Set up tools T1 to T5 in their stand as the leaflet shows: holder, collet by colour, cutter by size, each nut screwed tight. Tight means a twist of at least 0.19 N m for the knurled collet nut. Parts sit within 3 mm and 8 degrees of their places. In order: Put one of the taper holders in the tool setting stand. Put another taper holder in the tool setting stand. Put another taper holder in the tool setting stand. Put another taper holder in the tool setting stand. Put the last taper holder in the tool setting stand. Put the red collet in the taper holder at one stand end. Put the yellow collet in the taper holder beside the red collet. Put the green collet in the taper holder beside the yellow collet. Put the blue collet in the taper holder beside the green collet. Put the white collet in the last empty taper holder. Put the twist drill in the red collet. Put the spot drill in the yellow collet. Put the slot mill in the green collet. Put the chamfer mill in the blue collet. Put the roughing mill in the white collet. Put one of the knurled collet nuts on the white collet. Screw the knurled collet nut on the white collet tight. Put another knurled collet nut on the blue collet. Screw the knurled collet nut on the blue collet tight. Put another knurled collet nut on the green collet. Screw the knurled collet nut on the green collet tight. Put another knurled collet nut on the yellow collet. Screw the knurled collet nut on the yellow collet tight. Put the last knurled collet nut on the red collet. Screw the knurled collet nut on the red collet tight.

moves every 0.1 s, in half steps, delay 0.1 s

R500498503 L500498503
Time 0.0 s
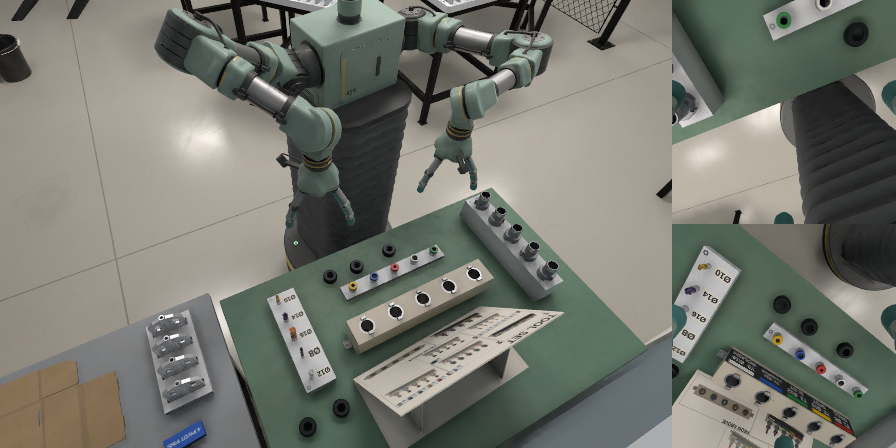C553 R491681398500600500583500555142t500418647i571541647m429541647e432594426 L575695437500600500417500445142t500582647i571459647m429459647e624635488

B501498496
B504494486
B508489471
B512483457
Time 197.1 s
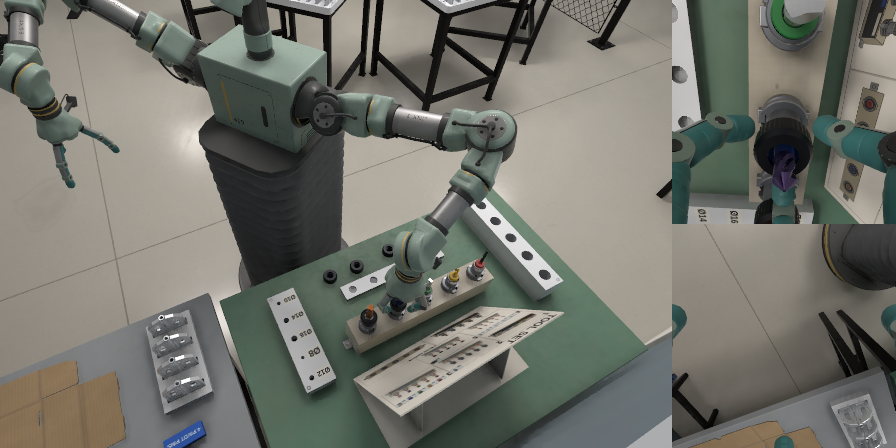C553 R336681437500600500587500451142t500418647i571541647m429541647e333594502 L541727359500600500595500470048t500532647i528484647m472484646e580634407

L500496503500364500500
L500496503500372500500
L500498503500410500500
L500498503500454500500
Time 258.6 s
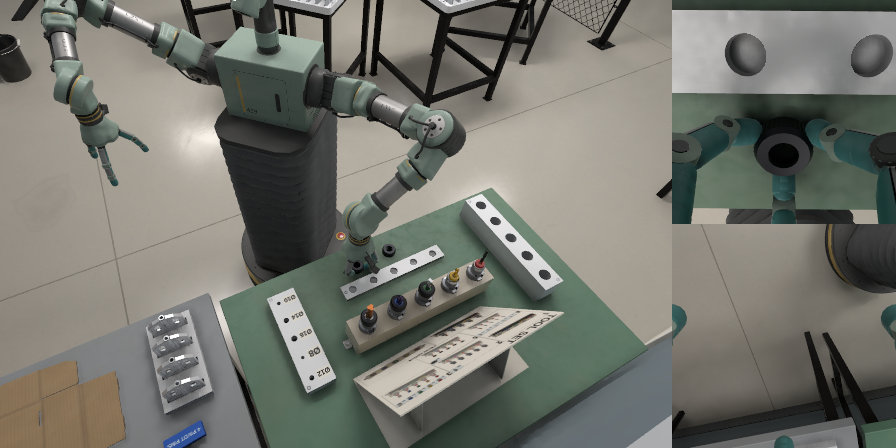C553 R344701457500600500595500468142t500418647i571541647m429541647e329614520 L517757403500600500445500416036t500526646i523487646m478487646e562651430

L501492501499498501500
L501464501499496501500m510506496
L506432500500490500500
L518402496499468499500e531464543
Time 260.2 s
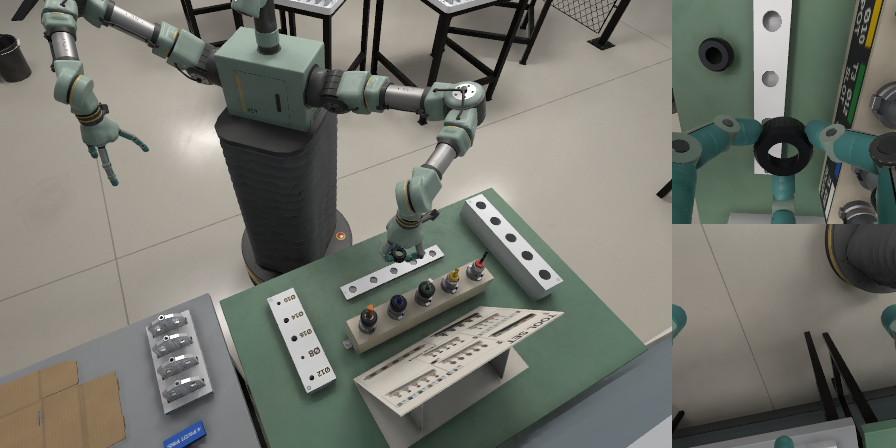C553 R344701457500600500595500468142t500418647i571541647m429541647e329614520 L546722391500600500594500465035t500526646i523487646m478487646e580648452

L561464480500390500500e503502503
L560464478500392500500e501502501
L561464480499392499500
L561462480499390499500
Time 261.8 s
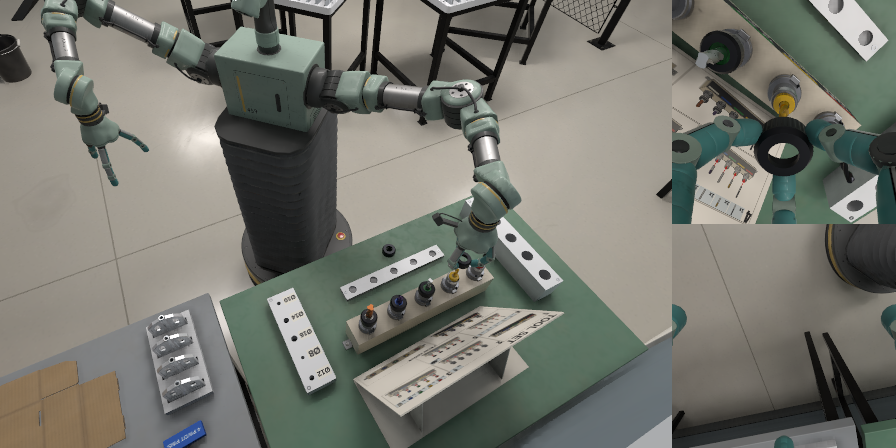C553 R344701457500600500595500468142t500418647i571541647m429541647e329614520 L580706378500600499488501599035t500526646i523487646m478487646e577645449

hold
L500510503
L500526503
L500542503
L500548503
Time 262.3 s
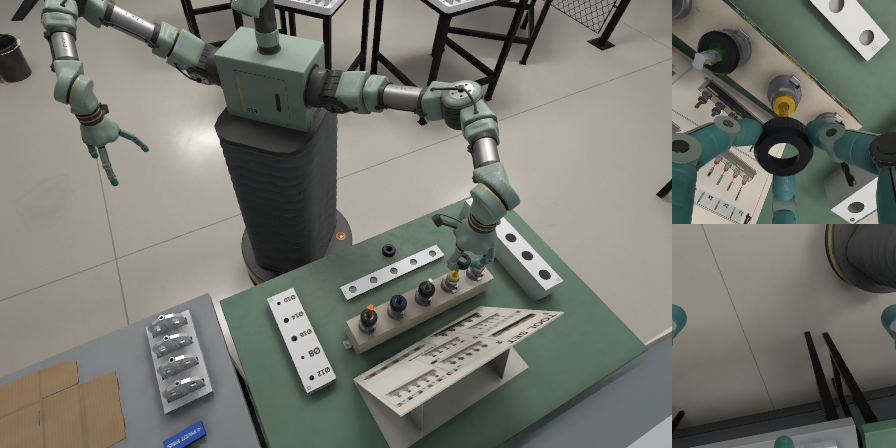C553 R344701457500600500595500468142t500418647i571541647m429541647e329614520 L580709378500600500488500599035t500526646i523487646m478487646e577646449

L500552503
L499554504500500500500
L499550504
L497542503
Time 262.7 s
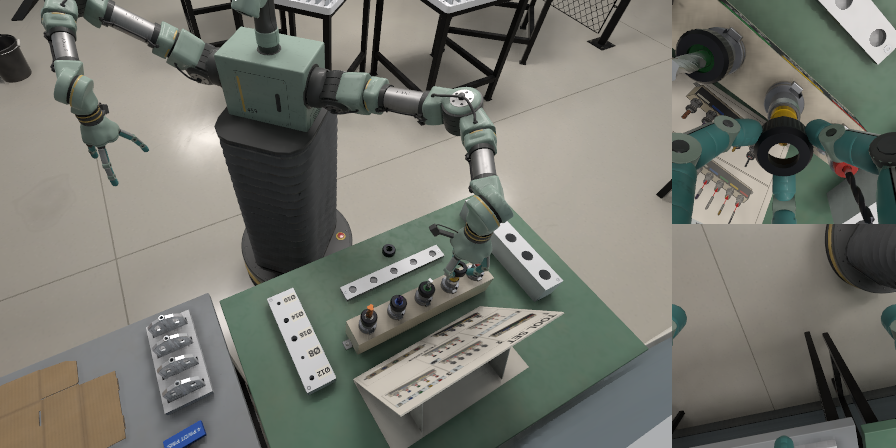C553 R344701457500600500595500468142t500418647i571541647m429541647e329614520 L580719378500600500488500599035t500526646i523487646m478487646e578651448

L497534503
L499528504
L499516504
hold
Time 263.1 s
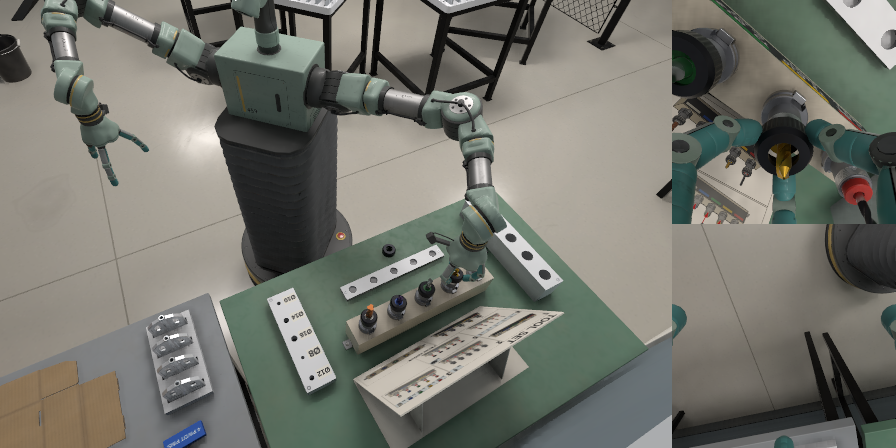C553 R344701457500600500595500468142t500418647i571541647m429541647e329614520 L580725378500600500488500599035t500526646i523487646m478487646e578653447

hold
hold
L500498503500528500500m509505497
L500498503500558500500e497502494
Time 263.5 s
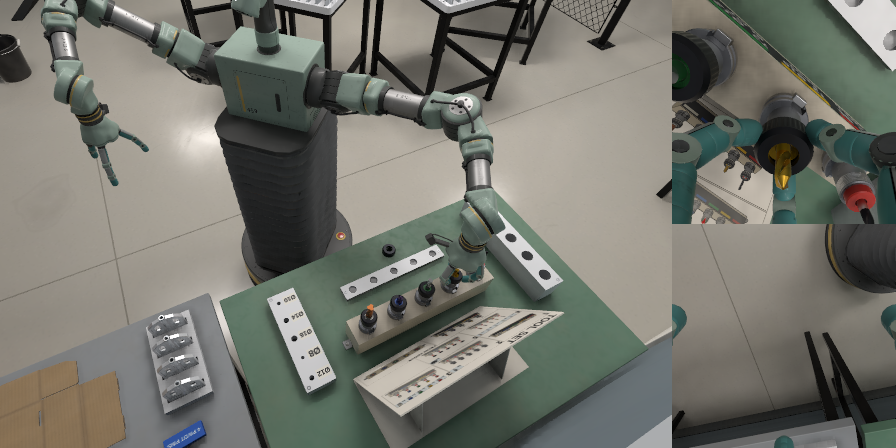C553 R344701457500600500595500468142t500418647i571541647m429541647e329614520 L580726378500600500488500599035t500526646i523487646m478488646e578653447

L500498503500592500500
L500498503500612500500
L500498503499624499500
L500498503499630499500i491507496m510505496
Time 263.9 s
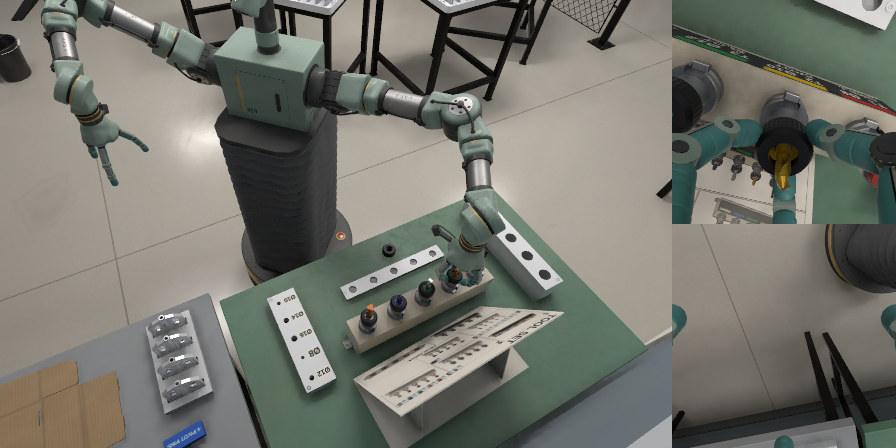C553 R344701457500600500595500468142t500418647i571541647m429541647e329614520 L579726378500600500542500591035t500526646i522487646m478488646e578653447

L500498503499632499500e497498494
L500498503500632500500
L500498503500632500500
L500498503500632500500e496500493
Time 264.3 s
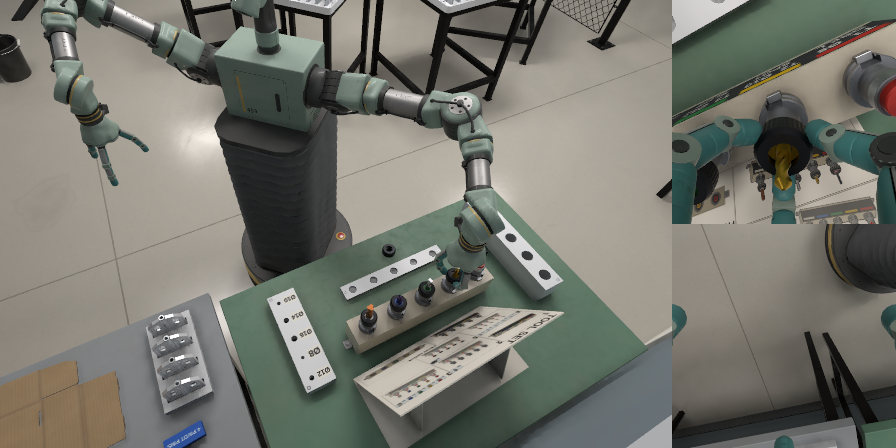C553 R344701457500600500595500468142t500418647i571541647m429541647e329614520 L579726378500600500594500534035t500526646i523487646m478487646e578652447

L500498503500632500500
L500498503500632497500
L500496503499632499500
L500498503499632499500
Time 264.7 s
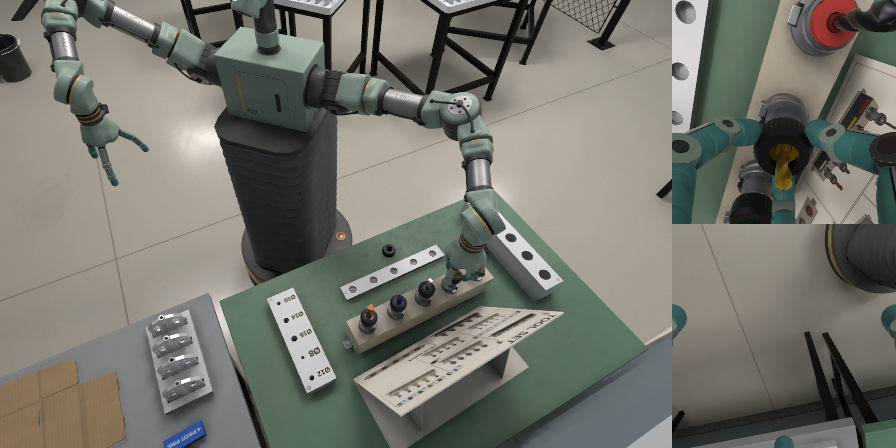C553 R344701457500600500595500468142t500418647i571541647m429541647e329614520 L579726378500600500590500456035t500525646i523487646m478487646e577652447

L500498503500630500500e497500494
L500498503500630500500
L500498503500632500500
L500498503500632500500
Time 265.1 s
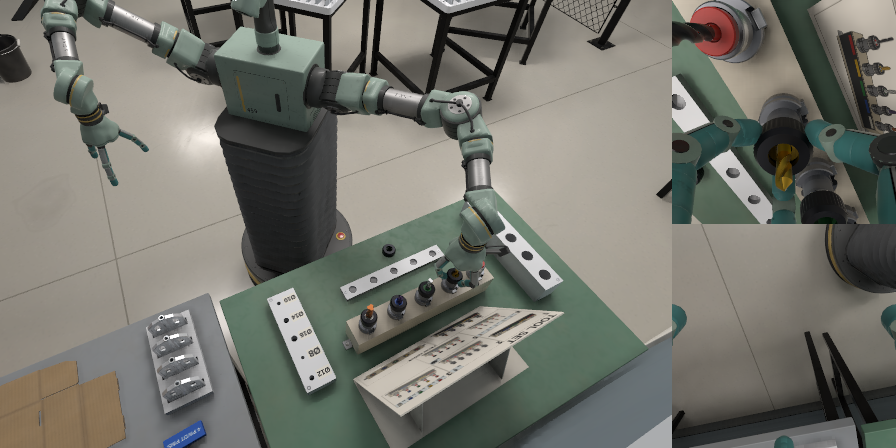C553 R344701457500600500595500468142t500418647i571541647m429541647e329614520 L579726378500600500533500405035t500526646i523487646m478487646e577651447

L500496503499632499500
L500496503499632499500e499500499
L500498503499632499500
L500498503500632500500
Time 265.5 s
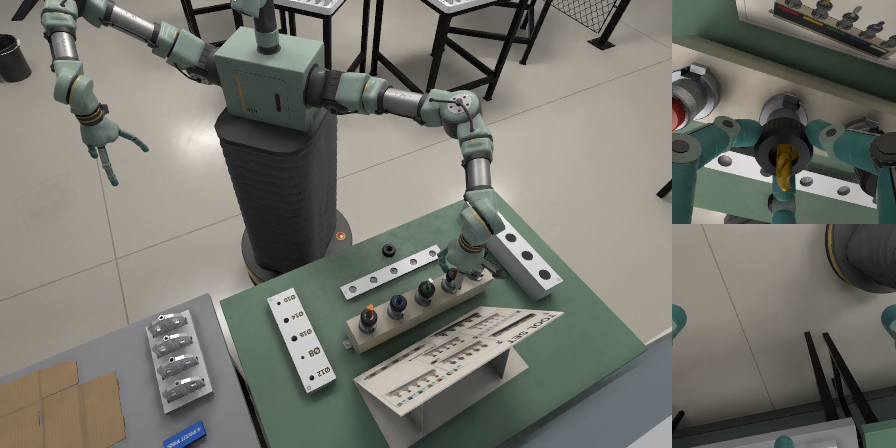C553 R344701457500600500595500468142t500418647i571541647m429541647e329614520 L579726378500600500455500411035t500526646i522487646m478487646e577651447

L500496503500632500500
L500496503500632500500
L500496503500630500500e497502494
L500498503499630499500
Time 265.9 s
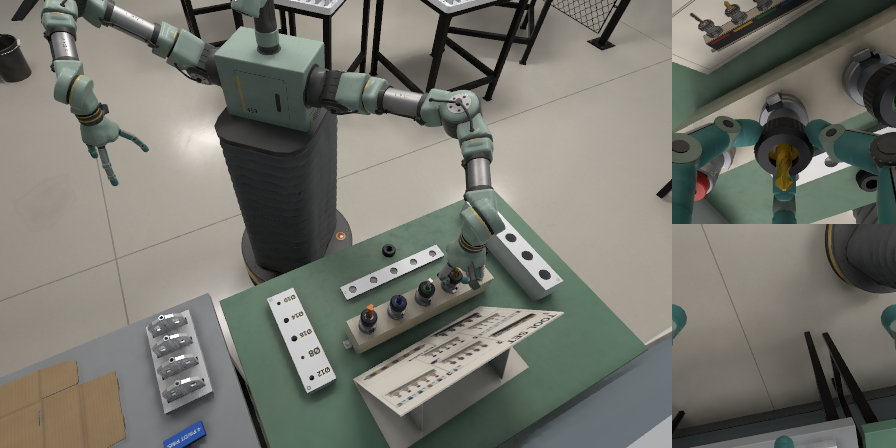C553 R344701457500600500595500468142t500418647i571541647m429541647e329614520 L580726378500600500405500470035t500526646i522487646m478487646e577650447

L500498503499632499500
L500496503500626500500i492507497
L500496503500588500500
L500498503500544500500
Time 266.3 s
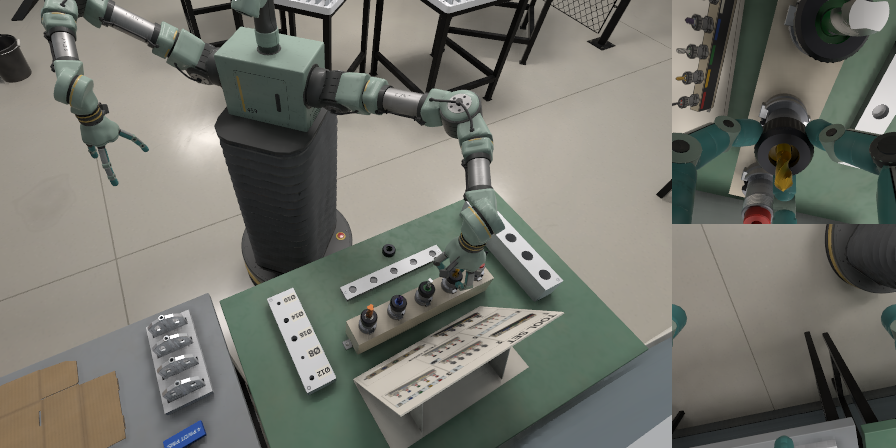C553 R344701457500600500595500468142t500418647i571541647m429541647e329614520 L580726378500600500411500545035t500526646i523487646m478487646e577650447

hold
hold
hold
Lt500496498i496503498m505502498
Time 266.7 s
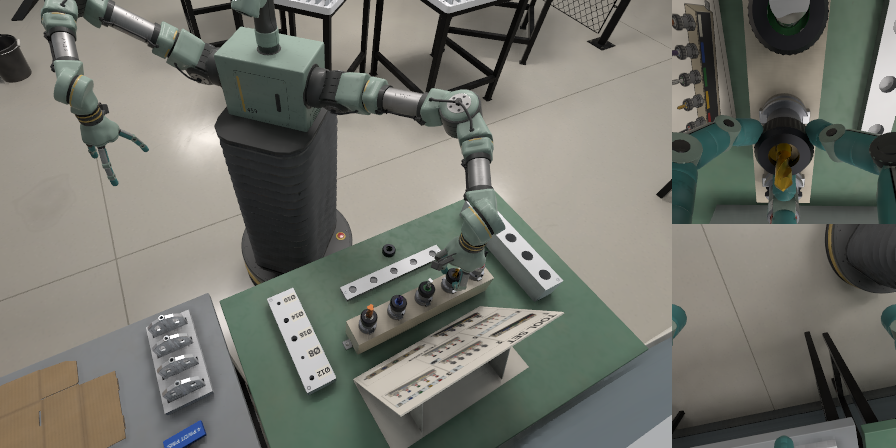C553 R344701457500600500595500468142t500418647i571541647m429541647e329614520 L580726378500600500416500554035t500526646i523487646m478487646e577650447

L499498501500494500500t500501500i499500500m500501500
L499498501500476500500t500501500i501499500m499499500
L499498501500452500500t500502500i502499500m498499500
L499496504500418500500t500503500i504498500m497498500e500504497
L499496504500390500500t500503500i503498500
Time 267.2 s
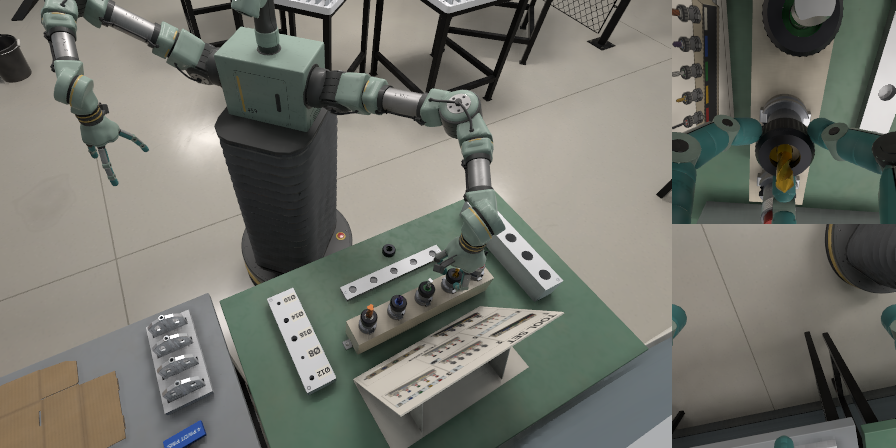C553 R344701457500600500595500468142t500418647i571541647m429541647e329614520 L580726377500600500408500538040t500529646i524487646m476486646e577650446

L499496504500372500500
L499496504500366500500i501499500m498499500
L499496504500364500500t500501500e499504496
L499496504500364500500i501499500
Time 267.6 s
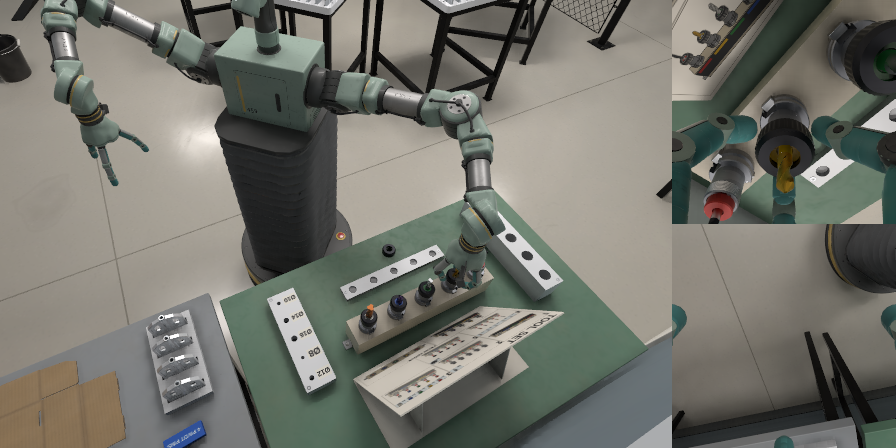C553 R344701457500600500595500468142t500418647i571541647m429541647e329614520 L580726378500600500406500465046t500531646i527485646m473485646e577650446

L499496504500364500500
L500496503499366499500t500501500
L499496501499366499500e499504499
L497496503500364500500
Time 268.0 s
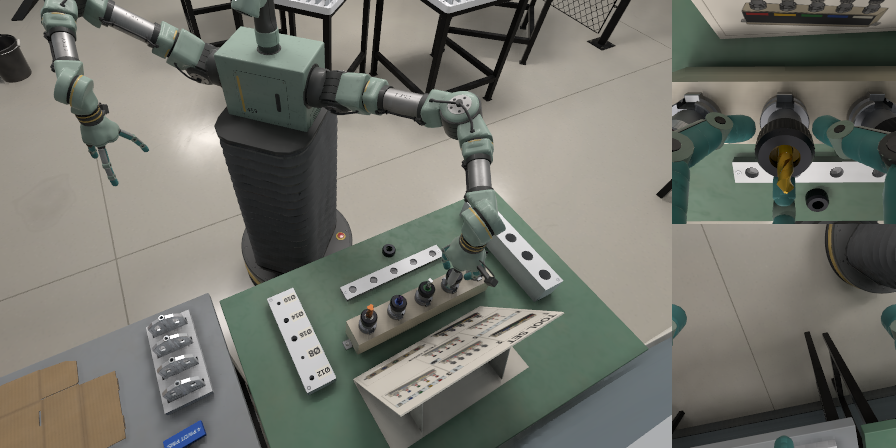C553 R344701457500600500595500468142t500418647i571541647m429541647e329614520 L580726378500600500462500408048t500532646i528484646m473484646e577651447

L499496504500364500500
L500494503500364500500
L500494503500364500500
L499496504500364500500e500506497
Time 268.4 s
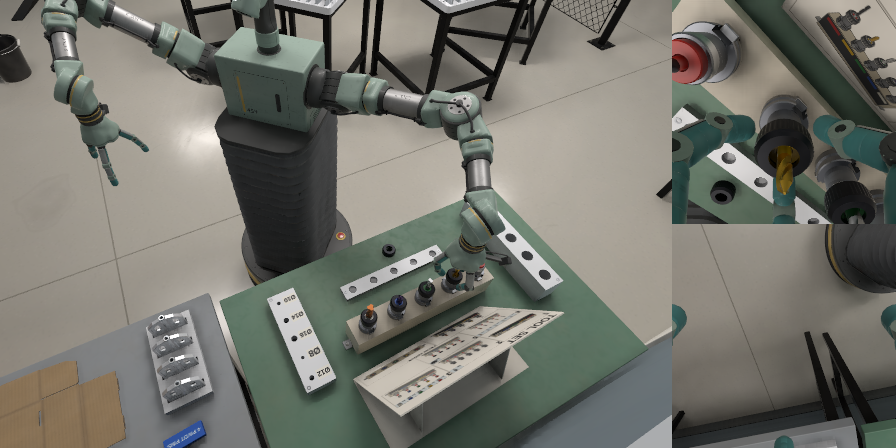C553 R344701457500600500595500468142t500418647i571541647m429541647e329614520 L580726378500600500542500409048t500532646i528484646m473484646e577651447

L497496503500364500500
L499498504500364500500
L500496503499364499500
L499496504499366499500
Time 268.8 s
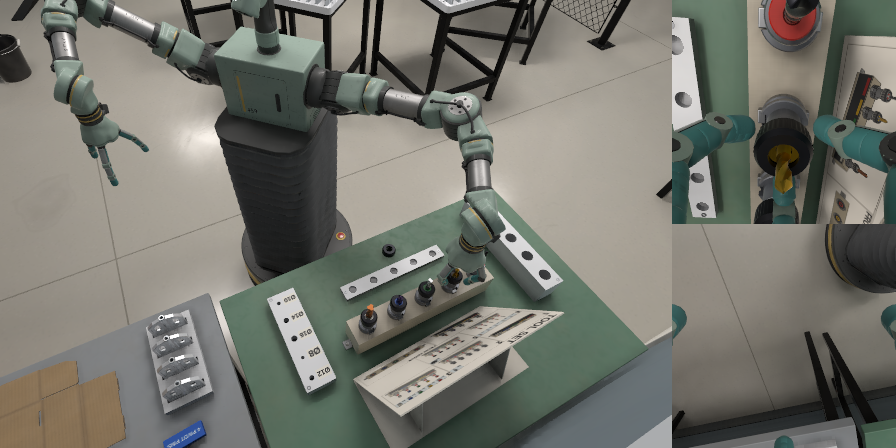C553 R344701457500600500595500468142t500418647i571541647m429541647e329614520 L580726378500600500595500469048t500532646i528484646m473484646e578652447

L497496503500366500500e499504499
L497496503500364500500
L499496504500364500500
L500496503500364500500
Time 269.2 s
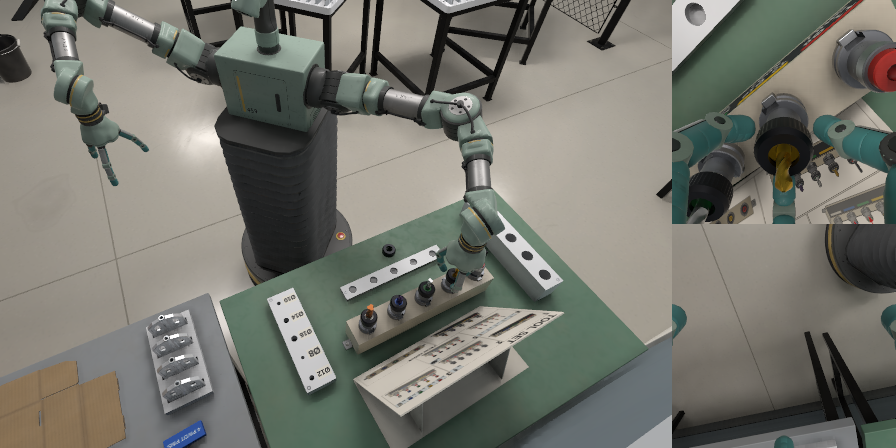C553 R344701457500600500595500468142t500418647i571541647m429541647e329614520 L580726378500600500588500548048t500532646i528484646m473484646e578653447

L500496503499364501500
L500496503499372501500e500506497
L499496504500410500500
L499496504500454500500
